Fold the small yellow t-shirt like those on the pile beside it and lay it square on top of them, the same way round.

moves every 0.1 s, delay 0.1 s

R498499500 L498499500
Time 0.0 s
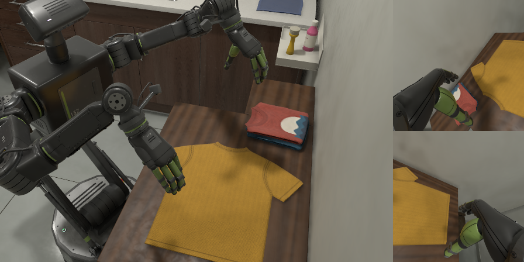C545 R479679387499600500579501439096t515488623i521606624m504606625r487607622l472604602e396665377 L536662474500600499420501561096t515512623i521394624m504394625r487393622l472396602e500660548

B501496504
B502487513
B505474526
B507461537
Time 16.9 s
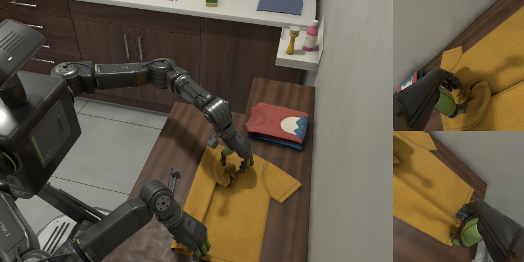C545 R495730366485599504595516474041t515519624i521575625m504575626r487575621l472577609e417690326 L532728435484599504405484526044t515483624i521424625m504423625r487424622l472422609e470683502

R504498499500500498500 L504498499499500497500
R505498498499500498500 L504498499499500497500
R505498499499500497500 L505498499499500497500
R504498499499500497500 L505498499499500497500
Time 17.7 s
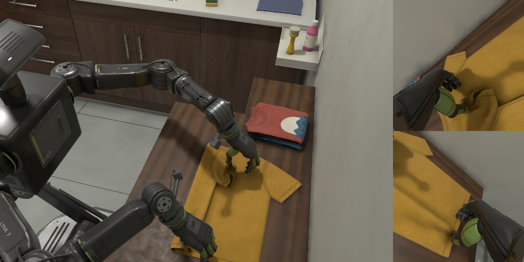C545 R500730365492600502596509474041t515519625i521575625m504575626r487575621l472577609e417690327 L536728434491600503404491526044t515483624i521424625m504423625r487423622l472422609e470684501

hold
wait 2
R502498499500500499500 L502498500499500499500
R506497498500500498500 L506498500499500497500
R507497499499500497500 L507499499499500497500
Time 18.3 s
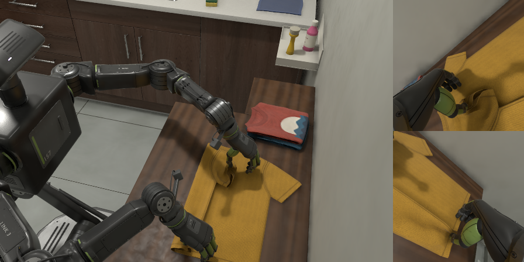C545 R501730365493600502596508474041t515519625i521575625m504575626r487575621l472577609e418690327 L537728434493600502404492526044t515483624i521424625m504423625r487423622l472422609e470684501

R506497499499500497500 L507500499499500497500
R506497499499500497500 L507499499499500497500
R506497498499500497500 L507498499500500497500
R506497498499500497500 L507498498500500497500
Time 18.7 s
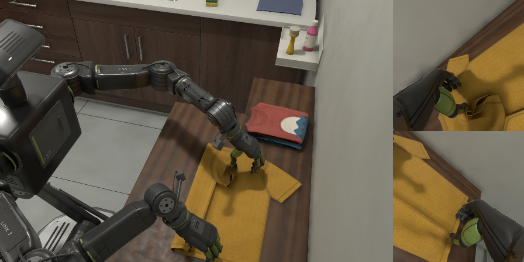C545 R504729364497600501596503474041t515519625i521575625m504575626r487575621l472577609e418690327 L541728433497600501404497526044t515483624i521424625m504423625r487423622l472422609e470685499

R506497498499500497500 L507499498499500497500
R507496499 L507499498
R507495499 L507498499
R507495498 L507497499
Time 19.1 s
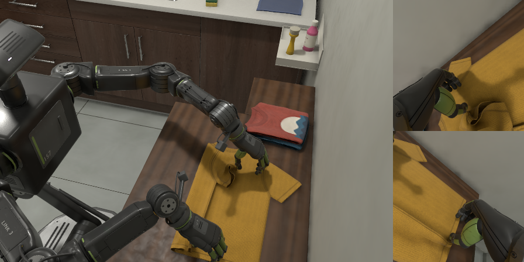C545 R508728363500600500597500474041t515519625i521575625m504575626r487575621l472577609e420690329 L545728432500600500404500526044t515483624i521424625m504423625r487423622l472422609e471685497

R507495498 L508497498
R507495498 L508498498
R507495498 L507498498
R507494498 L507498498
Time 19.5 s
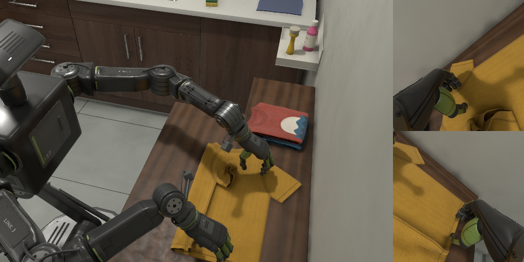C545 R511726362500600500597500474041t515519625i521575625m504575626r487575621l472577609e422689330 L549728431500600500404500526044t515483624i521424625m504423625r487423622l472422609e471685492

R507494498 L507497498
R508494499 L507494497
R508494498 L507491497
R508493498 L507490496
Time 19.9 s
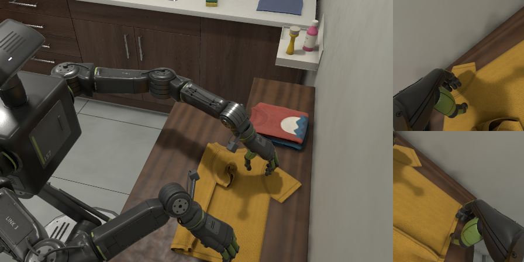C545 R515724361500600500597500474041t515519625i521575625m504575626r487575621l472577609e424687333 L552726430500600500404500526044t515483624i521424625m504423625r487423622l472422609e471683486

R508493498 L507490496
R508493498 L506489496
R507493498 L505490497
R504495500 L503494499
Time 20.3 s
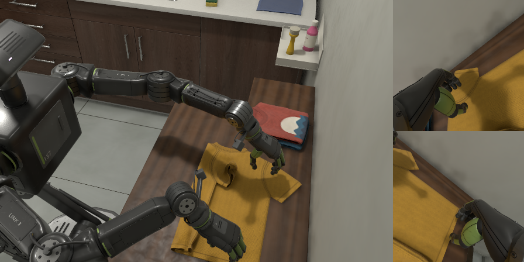C545 R519722360500600500597500474041t515519625i521575625m504575626r487575621l472577609e426686336 L556722428500600500404500526044t515483624i521424625m504423625r487423622l472422609e470681478

hold
L498498501
hold
hold
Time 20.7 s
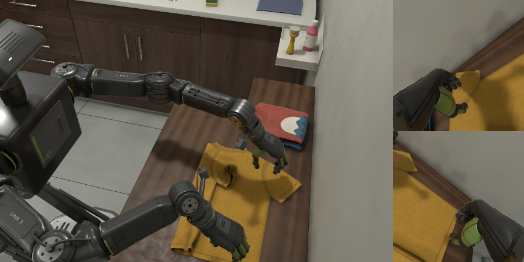C545 R520721360500600500597500474041t515519625i521575625m504575626r487575621l472577609e426685336 L557721428500600500404500526044t515483624i521424625m504423625r487423622l472422609e470680477

hold
L497499501
hold
L497500502
hold
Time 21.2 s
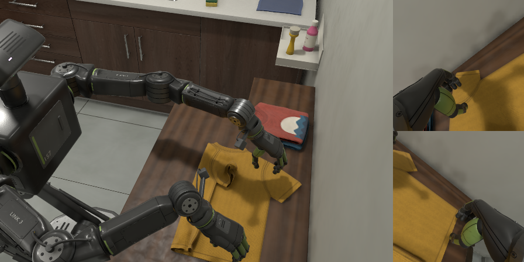C545 R520721360500600500597500474041t515519625i521575625m504575626r487575621l472577609e426685336 L556721428500600500404500526044t515483624i521424625m504423625r487423622l472422609e470680478

hold
hold
L491498503499500497500
L483498506499500494500e502504543
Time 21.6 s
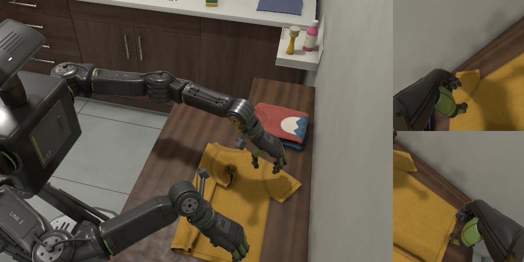C545 R520721360500600500597500474041t515519625i521575625m504575626r487575621l472577609e426685336 L556721428500600500403500526044t515483624i521424625m504423625r487423622l472422609e471681483

L478499510498500492500e502501546
L476499509497500492500e499502541
L475499508497500493500
L476499506498500493500
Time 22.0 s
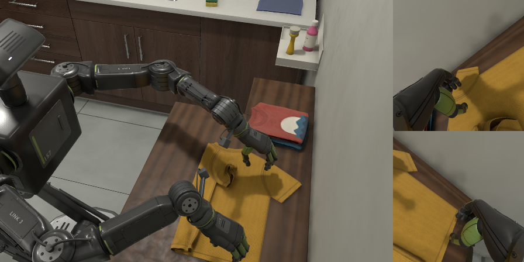C545 R520721360500600500597500474041t515519625i521575625m504575626r487575621l472577609e426685336 L547721432513599497404513525044t515483624i521424625m504423625r487423622l472422609e470682503

L476499507498500492500
L476499507498501492500
L478500507498501493500
L481501506498500493500
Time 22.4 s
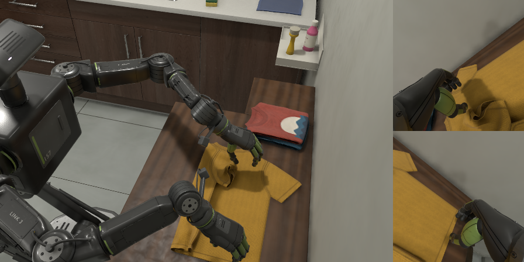C545 R520721360500600500597500474041t515519625i521575625m504575626r487575621l472577609e426685336 L538721435525597494407526525044t515483624i521424625m504423625r487423622l472422609e467685514

L483501505498500494500
L484501504498500494500
L484501504498500494500
L483502505499500494500
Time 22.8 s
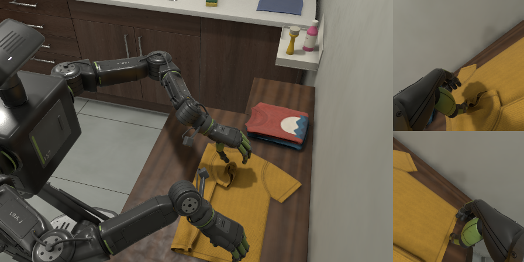C545 R520721360500600500597500474041t515519625i521575625m504575626r487575621l472577609e426685336 L531722437534593490410536524044t515483624i521424625m504423625r487423622l472422609e464688521

L486504504499500495500
L491506502e497504506
L494509502500500499500e499503501
R499499499 L495509501500500499500e499504501
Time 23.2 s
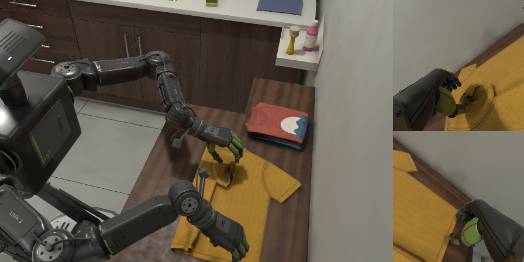C545 R520721360500600500597500474041t515519625i521575625m504575626r487575621l472577609e426685336 L526724438540591489412541523044t515483624i521424625m504423625r487423622l472422609e463690524

L497507501500500499500
L499505500
L500504500
L501503499
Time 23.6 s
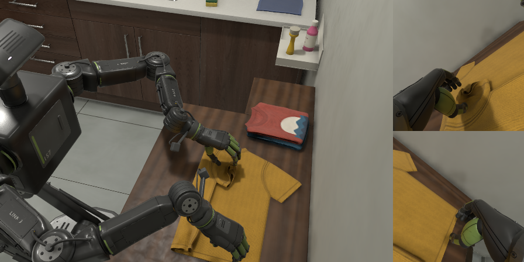C545 R520721360500600500597500474041t515519625i521575625m504575626r487575621l472577609e426685336 L526728438541591489412542523044t515483624i521424625m504423625r487423622l472422609e463692524

L503502499
L505501498
L507499497
L507498497
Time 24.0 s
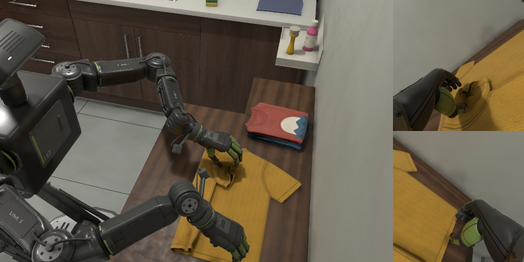C545 R520721360500600500597500474041t515519625i521575625m504575626r487575621l472577609e426685336 L528729438541591489412542524044t515483624i521424625m504423625r487423622l472422609e463692523

L508498498
L508498498
L507498498
L507499497
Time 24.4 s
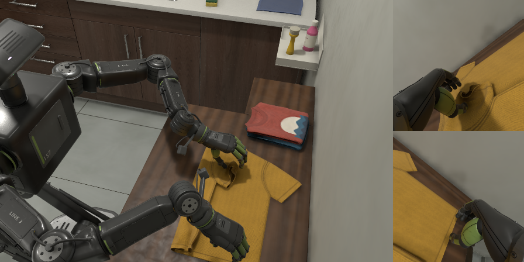C545 R520721360500600500597500474041t515519625i521575625m504575626r487575621l472577609e426685336 L532729437541591489412542523044t515483624i521424625m504423625r487423622l472422609e464692521

L507499497
L507499498
L507498498
L508498498
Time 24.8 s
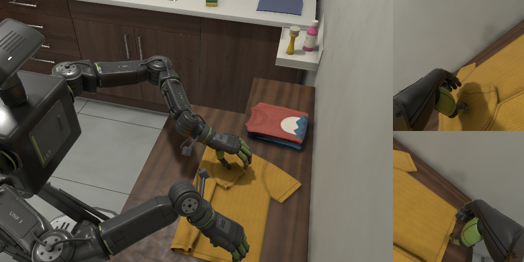C545 R520721360500600500597500474041t515519625i521575625m504575626r487575621l472577609e426685336 L535729436541591489412542523044t515483624i521424625m504423625r487423622l472422609e465692519

L508499497e503498493
L508499498e503497493
L505499499
L501499499
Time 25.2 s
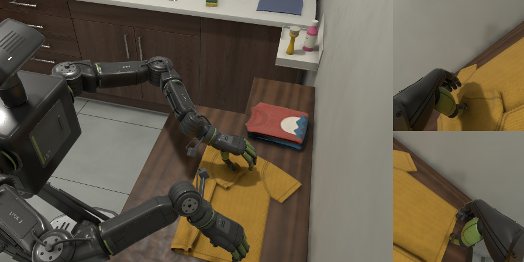C545 R520721360500600500597500474041t515519625i521575625m504575626r487575621l472577609e426685336 L539729435541591489412542523044t515483624i521424625m504423625r487423622l472422609e466691516

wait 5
L499499500
hold
hold
L504499498
L507499497
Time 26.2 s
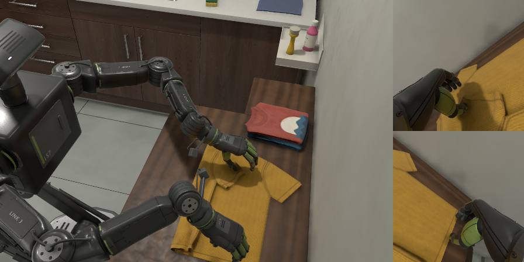C545 R520721360500600500597500474041t515519625i521575625m504575626r487575621l472577609e426685336 L540729434541591489412542523044t515483624i521424625m504423625r487423622l472422609e466692516

L508498497
L509498497
L509498496
L508498497
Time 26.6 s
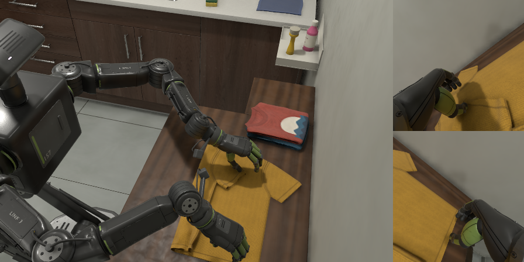C545 R520721360500600500597500474041t515519625i521575625m504575626r487575621l472577609e426685336 L544729433541591489412542524044t515483624i521424625m504423625r487423622l472422609e467692512

L508498498
L508498497500500500500
L509494496501500505500
L510490495503500510500
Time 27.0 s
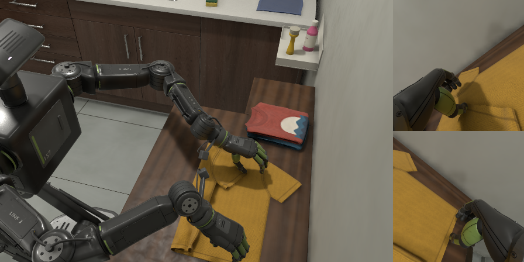C545 R520721360500600500597500474041t515519625i521575625m504575626r487575621l472577609e426685336 L548729432539591490412541524044t515483624i521424625m504423625r487423622l472422609e468690509

L510488494503500511500
L509489494503500512500
L507491495503500512500
L505492496503500511500
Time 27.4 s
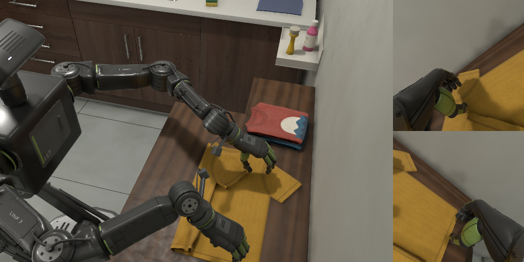C545 R520721360500600500597500474041t515519625i521575625m504575626r487575621l472577609e426685336 L552724429522597494406523525044t515483624i521424625m504423625r487423622l472422609e471684498

L504493497504500512500
L503494497503500511500
L501496498502500506500
L500498500501500502500
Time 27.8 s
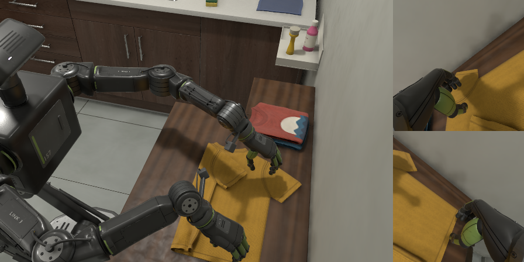C545 R520721360500600500597500474041t515519625i521575625m504575626r487575621l472577609e426685336 L554723428506600498404506526044t515483624i521424625m504423625r487423622l472422609e471681487

hold
hold
B501500500
B508500500
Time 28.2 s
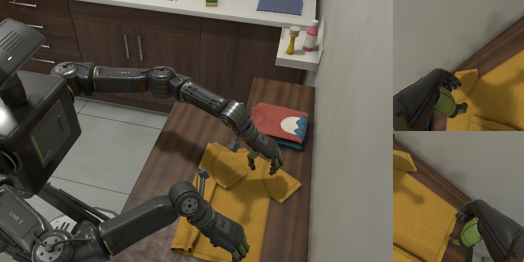C545 R520721360500600500597500474041t515519625i521575625m504575626r487575621l472577609e426685336 L554722428505600499404505526044t515483624i521424625m504423625r487423622l472422609e471681487

B520500500
B531500500
B538500500
B539500500
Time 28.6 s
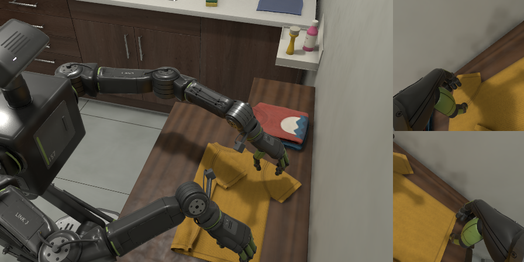C545 R529721357500600500597500474040t515519625i521575625m504575626r487575621l472577609e438685333 L563722425505600499404505526044t515483624i521424625m504423625r487423622l472422609e482682483

B532500500
R495496502500500499500 B520500500
hold
hold
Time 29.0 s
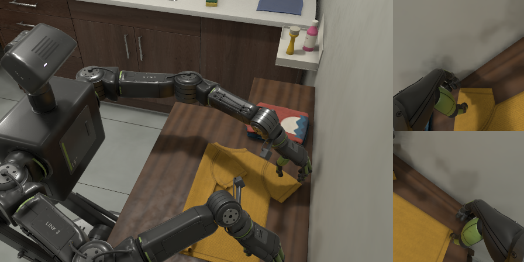C545 R542722354500600500597500474040t515519625i521575625m504575626r487575621l472577609e447685329 L576723422504600499404504526044t515483624i521424625m504423625r487423622l472422609e492681482

hold
hold
hold
hold
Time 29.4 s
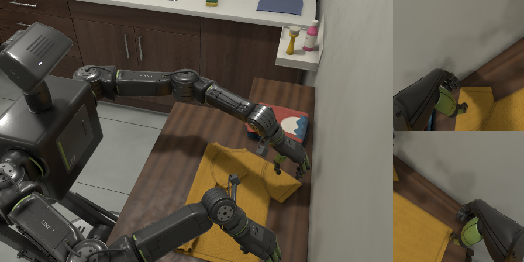C545 R540721354500600500597500474040t515519625i521575625m504575626r487575621l472577609e447685330 L574722422505600499404505526044t515483624i521424625m504423625r487423622l472422609e491681481

hold
hold
L497497501
hold
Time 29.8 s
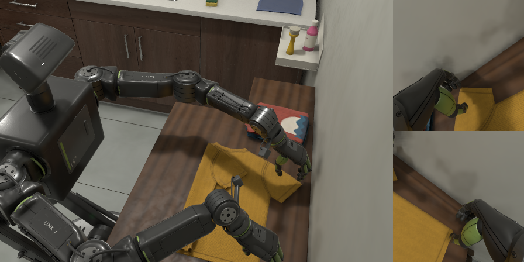C545 R541721354500600500597500474040t515519625i521575625m504575626r487575621l472577609e447685330 L574722422505600499404505526044t515483624i521424625m504423625r487423622l472422609e492681481

R499500500t500505500i500495500m500495500r500495500l500495500 L500500501t500495500i500505500m500505500r500506500l500505500
R497504501 L500503500500500501500
R494507502i500495500 L500505500t500495500i500505500m500505500r500505500l501505500
R493507502t500506499 L500505500500500501500t500499500i500501500m500501500l501503500
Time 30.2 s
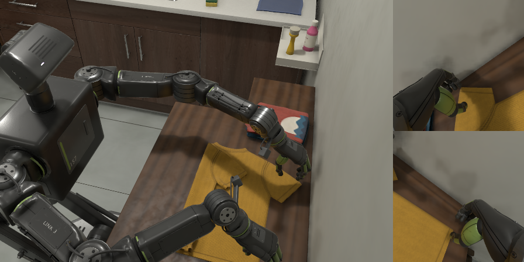C545 R540723354500600500597500474032t515523625i521571625m504570626r487570621l472572609e446686329 L575724422504600499404504526036t515479624i521428625m504428625r487429622l472426609e492682480

R493506502t500501500i500499500 L501505500501500502500t501488498i499506499m500503499
R493507502 L501506500t500499500i500501500m500501500l500501500
R493508502 L500506500500500501500t501489497i500507498m500504499
R493508502 L501505501500500501500t499504501i500499501m500501501
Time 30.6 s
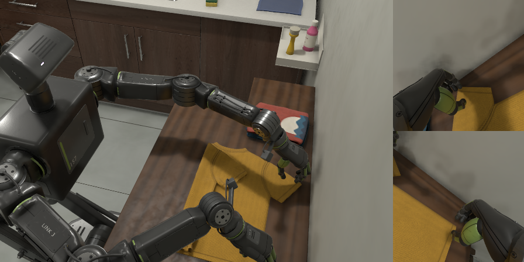C545 R537726355500600500597500474029t515525624i521569625m504570626r487570621l472572609e444688327 L576727422502600500404502526027t515473624i521432625m504430625r487430622l473428609e491683477

R494506503t500499500 L500504501500500502500
L499502500500500501500
Li500499500
R499499500
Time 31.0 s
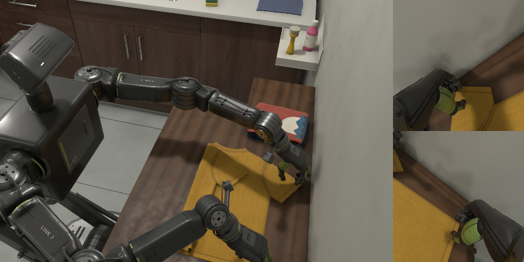C545 R536729356500600500597500474030t515524624i521569625m504570626r487570621l472572609e444689327 L576728422500600500403500526029t515475624i521431626m504431626r487430622l473428609e491684474

hold
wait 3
L498498502
hold
hold
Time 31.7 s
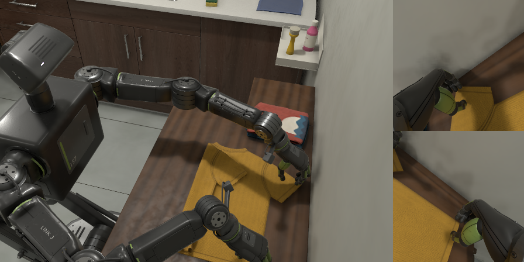C545 R536729356500600500597500474030t515524624i521569625m504570626r487570621l472572609e444689327 L576728422500600500403500526029t515476624i521431626m504431626r487430622l473428609e491684475

R499503501 L499503500
R499508501 L500508500
R500510501 L500510500
R500509501 L500508499
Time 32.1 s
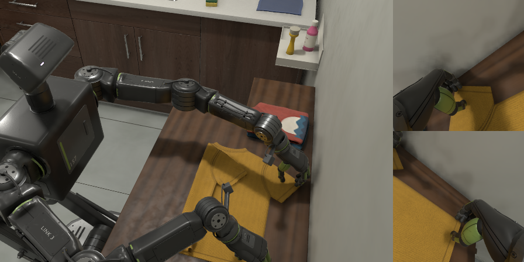C545 R536732356500600500597500474030t515524624i521569625m504570626r487570621l472572609e444691327 L577731422500600500404500526029t515476624i521431626m504431626r487430622l473428609e491685474

R500506501 L499505500
R499503501 L498503501
R499501501 L498502502
R499501501 L498502501
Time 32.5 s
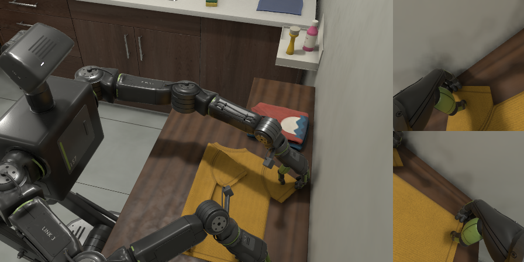C545 R536734356500600500597500474030t515524624i521569625m504570626r487570621l472572609e443692327 L577733421500600500404500526029t515476624i521431625m504431626r487430622l473428609e491686473

R499502500 L498503501
R499502500 L498504501m500499499
Lt501500500i500499500
hold
hold
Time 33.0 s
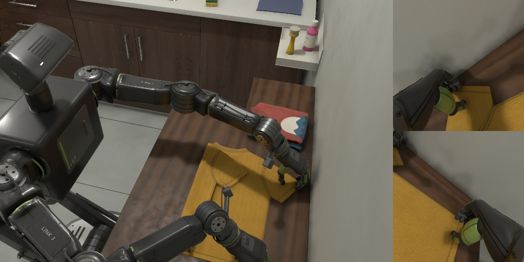C545 R536735356500600500597500474030t515525624i521569625m504570626r487570621l472572609e443692327 L577733421501600499404501526030t515476624i521431625m504430625r487430622l473428609e491686473

Lm500500501
Rt500505500i500495500m500495500r500495500l500495500 Lt500495500i500504500m500504501r500506500l500505500
R498501501 L497504502
R497501501t500505500i500495500m500494500r500495500l500495500 L495504502t500495500i500504500m500505500r500506500l500505500
R496501501t500505500i500495500m500494500r500495500l500495500 L495504503t500495500i500504500m500506500r500506500l500505500
R496501501i500495500m500494500r500495500l500495500 L495504503t500496500i500504500r500506500l500505500
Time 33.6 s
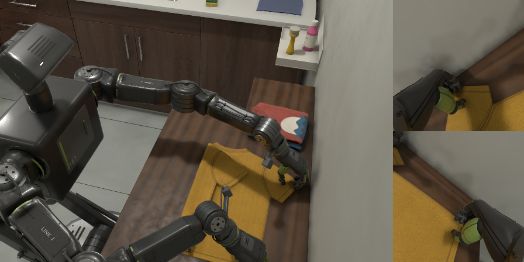C545 R535735356500600500597500474020t515529624i521564625m504564626r487564621l472566609e443692326 L576733421501600499403501526021t515471624i521434625m504435625r487436622l472433609e491686475

R496501501t500504500i500495500m500494500r500495500l500495500 L495504502t500496500i500504500m500505500r500506500l500505500
R496501501t500505500i500495500m500494500r500495500l501495500 L495504502t500495500i500505500m500505500r500506500l500505500
R496501501i500495500m500494500r500495500l501495500 L494503503t500495500m500505500r500506500l500505500
R495501502t500504500i500494500m500494500r500495500l500495500 L494503503t500495500i500505500m500505500r500506499l500505500
